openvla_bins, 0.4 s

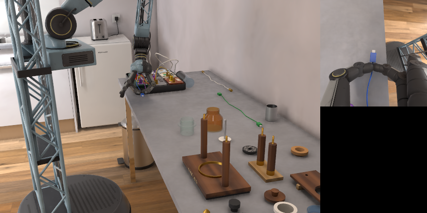R -96 -68 1820, 3 98 -19, -98 -1 -18, 0, tips 0 -12 159, 30 104 173, 0 6 162, -30 98 175. Base. Camera 599, -3 -94 -33

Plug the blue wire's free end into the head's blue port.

127 123 129 128 133 130 0 128 128 128 128 128 128 128 128 128 128 128 128 128 128 128
